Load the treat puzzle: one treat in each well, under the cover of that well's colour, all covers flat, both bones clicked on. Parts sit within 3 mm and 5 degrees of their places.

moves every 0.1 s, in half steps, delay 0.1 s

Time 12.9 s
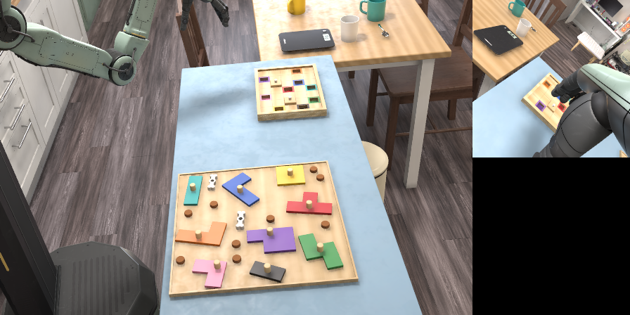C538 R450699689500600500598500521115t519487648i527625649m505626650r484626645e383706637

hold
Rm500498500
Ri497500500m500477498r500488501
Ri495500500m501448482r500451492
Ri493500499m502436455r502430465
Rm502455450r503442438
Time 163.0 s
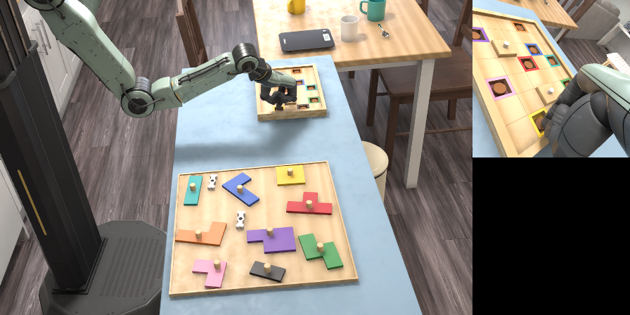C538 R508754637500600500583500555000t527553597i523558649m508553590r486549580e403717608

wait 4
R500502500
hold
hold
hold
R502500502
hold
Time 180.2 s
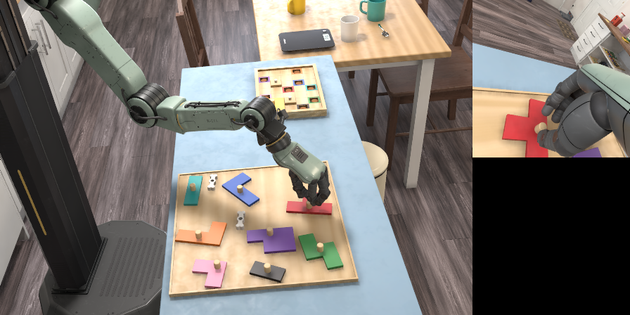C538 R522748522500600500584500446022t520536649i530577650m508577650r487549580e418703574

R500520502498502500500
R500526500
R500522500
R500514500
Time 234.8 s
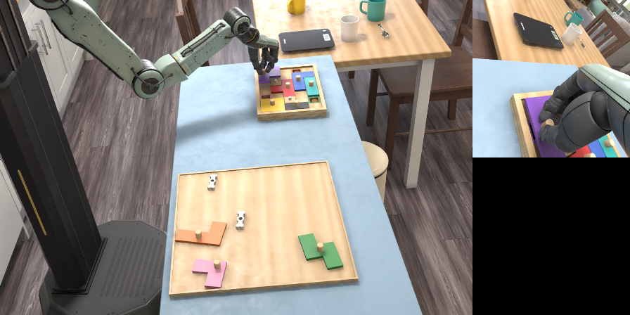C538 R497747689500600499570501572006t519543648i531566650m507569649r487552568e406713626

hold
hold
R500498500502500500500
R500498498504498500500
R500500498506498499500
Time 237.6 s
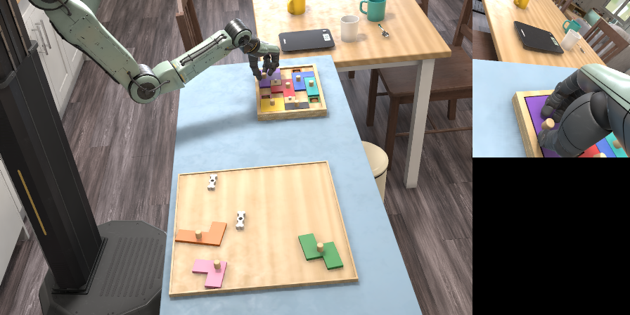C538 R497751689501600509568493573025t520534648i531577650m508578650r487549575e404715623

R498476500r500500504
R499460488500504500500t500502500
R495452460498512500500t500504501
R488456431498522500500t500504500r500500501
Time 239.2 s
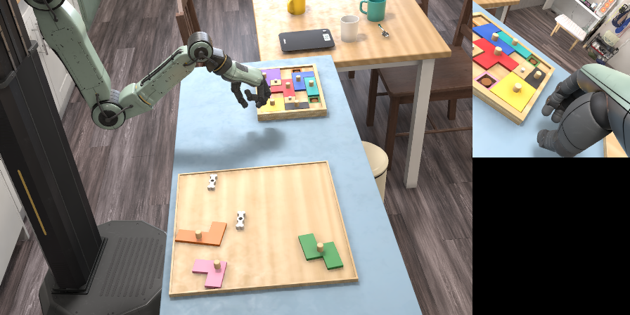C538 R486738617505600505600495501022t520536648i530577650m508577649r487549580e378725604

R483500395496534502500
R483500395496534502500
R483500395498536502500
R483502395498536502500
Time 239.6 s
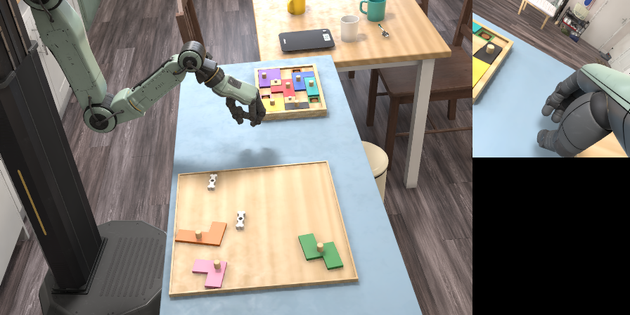C538 R482738594505600503597496474022t520536648i530577650m508577649r487549580e375725602

R483502395496534502500
R483500393496534502500
R483500393498536502500
R485500395498536502500
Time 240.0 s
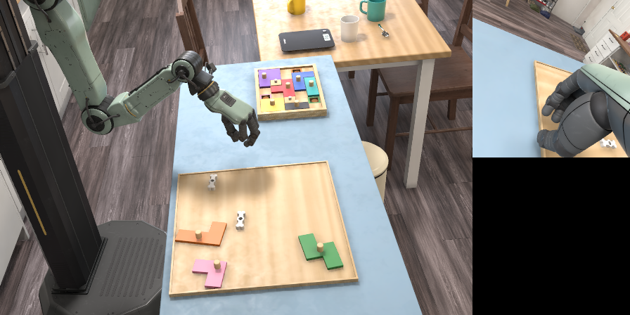C538 R478738570504600502586497450022t520536648i530577650m508577649r487549580e376725599

R485500395498534502500
R483502395498534502500
R483500393498536502500
R483500395498536502500
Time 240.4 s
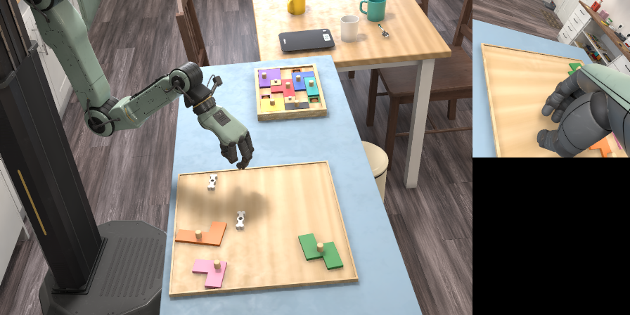C538 R475738547503600501570499429022t520536648i530577650m508577649r487549580e380724595

R483500393496536502500
R483500393498534502500
R485500395498534500500
R483500395498536502500
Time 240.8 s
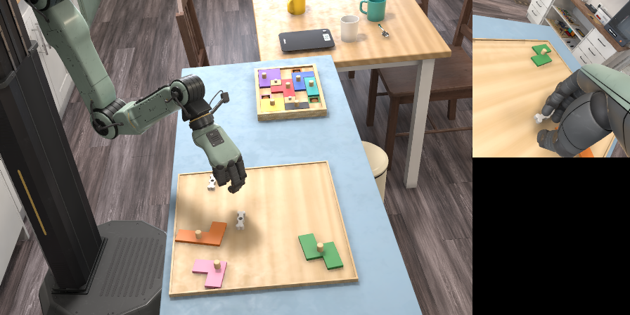C538 R471738524502600500549499413022t520536648i530577650m508577649r487549580e386722588

R483500393498536502500
R483500393498534502500
R483500395498534502500
R485502397498534500500
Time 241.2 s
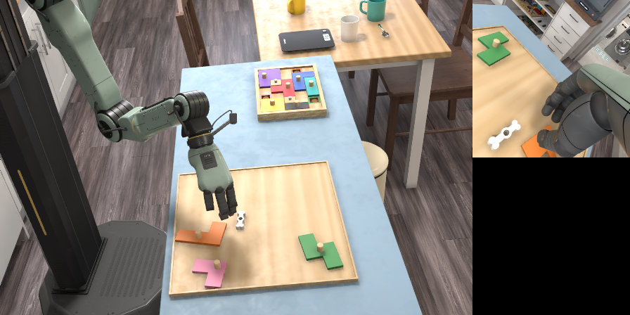C538 R467738500501600501524500403022t520536648i530577650m508577649r487549580e394717577

R485508401498534500500
R486516409498530502500
R487528419498526502500
R488536437498520500500
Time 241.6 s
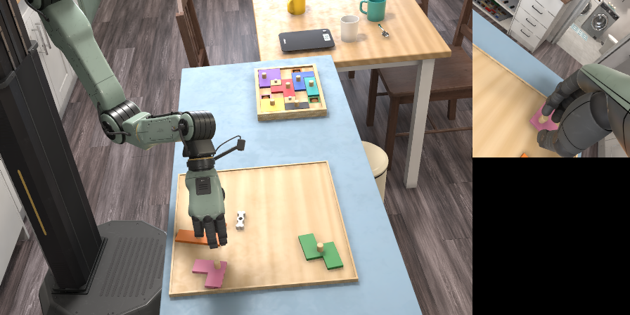C538 R464742480500600501501501400022t520536648i530577650m508577649r487549580e400711566

R495536464498512500500
R499528484498506500500
R500516496
R500504500
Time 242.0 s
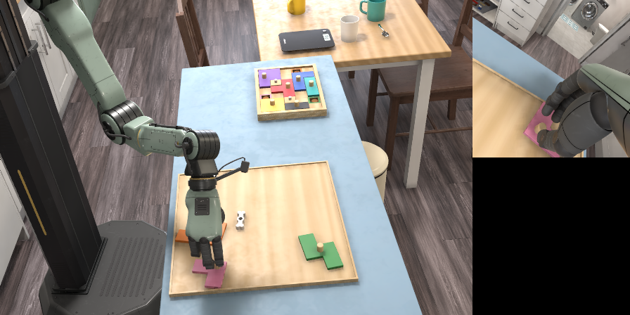C538 R463748475500600500495500400022t520536648i530577650m508577649r487549580e401710564

hold
hold
R500512500
R500524500
R500526502
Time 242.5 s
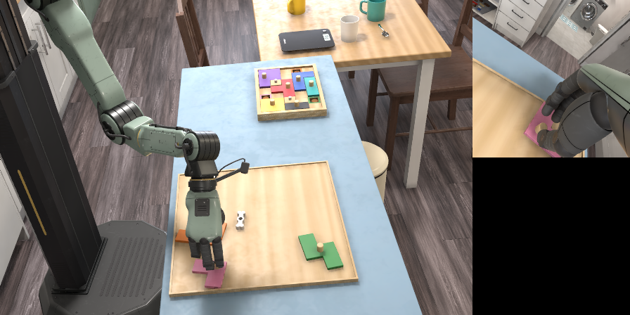C538 R463750475500600500495500400022t520536648i530577650m508577649r487549580e400710565

R500520502
R500512500
hold
hold
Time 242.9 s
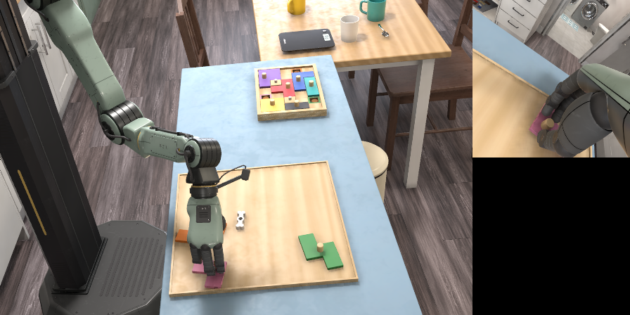C538 R463754475500600500495500400022t520536648i530577650m508577649r487549580e400710565

hold
Rt499502500i500496500m500497500
Rt499504500i500494499m500496500
Ri500494499m500496500
Rt500504500i500495500m500496500
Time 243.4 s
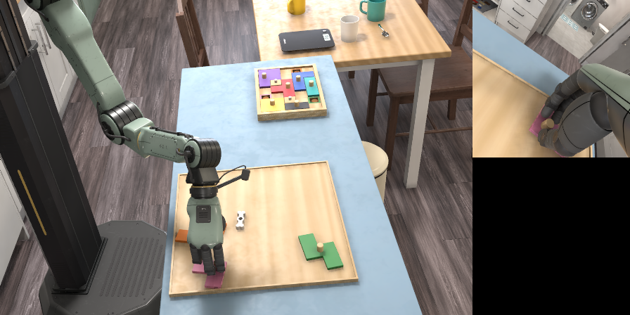C538 R463754475500600500495500400015t519539648i530572649m508573649r487549580e400710565

Rt500504500m500496500
Ri500496500m500495500
Rt500501500i500495500m500495500
Ri500499500m500499500
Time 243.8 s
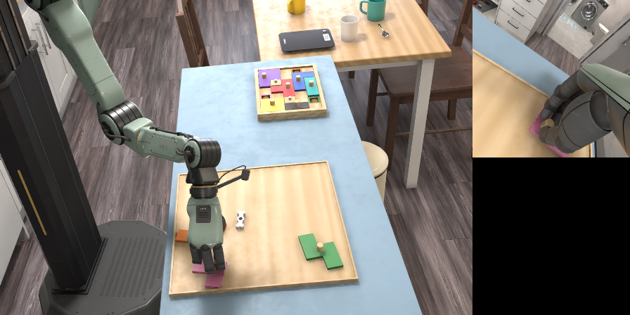C538 R463754475500600500495500400009t519540649i531567650m509569650r487549580e400710565

Rt501506498i500499499m499499498r500500499
Rt501510497i499498498m499498498r500500496
R500490500m500497498
R498470500i499497499m500496499r500500496
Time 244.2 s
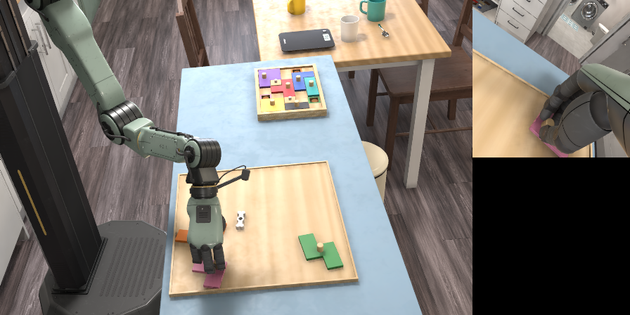C538 R463753475500600500495500400007t520543648i530568649m508570649r487549576e400710565

R501448508500496500500t500504499m500497499r500500497
R504430522500488500500r500500497
R507434538500480500500r500501497
R511452555500472500500t500506498r500501497
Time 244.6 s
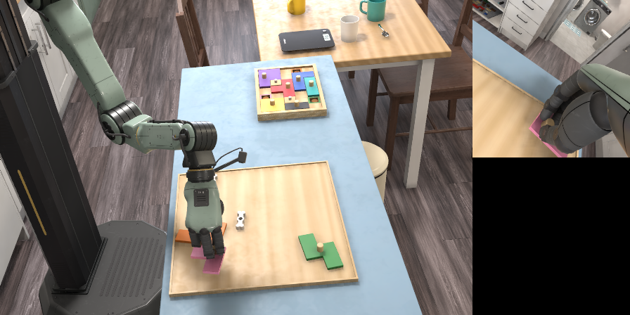C538 R464740480500600500504500400007t520543648i530568650m508570650r487549572e400711566

R514472565500466500500t500507498m500496498r500501497
R514488569500464502500r500501497
R514496571502464502500
R514500571502464500500r500501498
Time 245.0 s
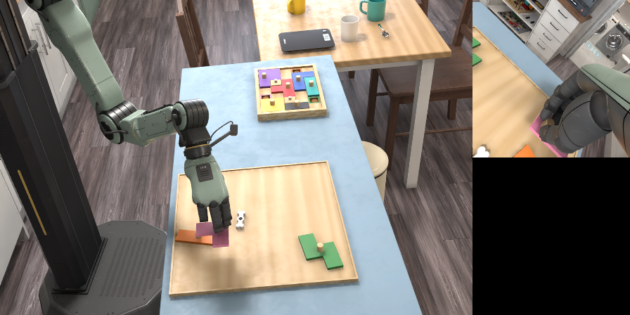C538 R467736497500600499533499406007t520543648i530568650m508569649r487551569e395716574

R514502571502462500500
R512502571502462500500
R514500571502462500500
R514500571502462500500
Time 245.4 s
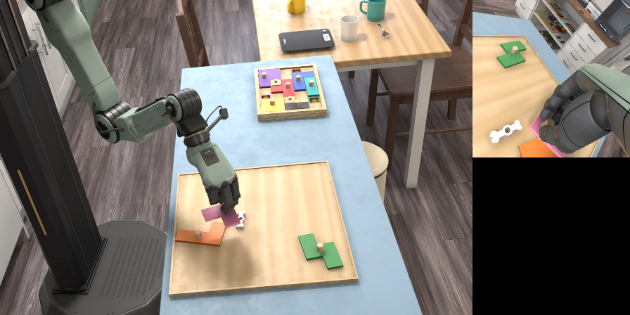C538 R470736511500600499556499417007t520543648i530568650m508569649r487551568e390719580

R514502571502462500500
R514502571502464500500
R514500571502464500500
R514500571502462500500
